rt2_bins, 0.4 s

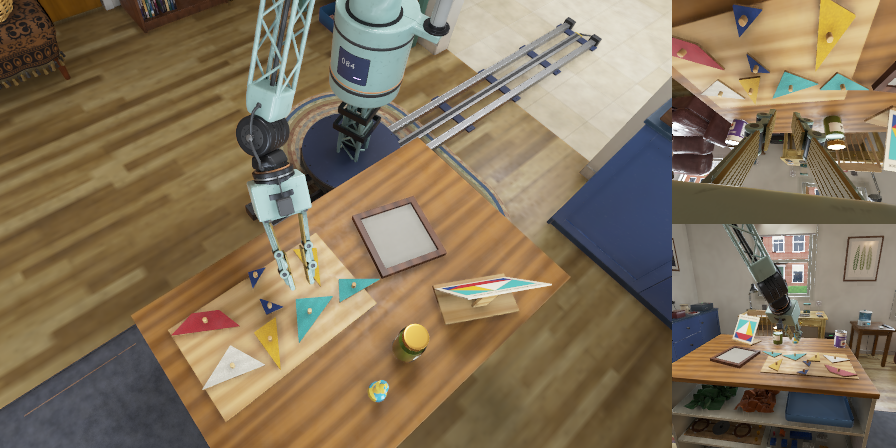R 948 314 157, 40 55 -73, -79 61 2, 33. Base. Camera 1285 527 1099, -46 -20 -86, -52 85 9

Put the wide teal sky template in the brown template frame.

0 138 144 91 130 124 179 208 128 128 128
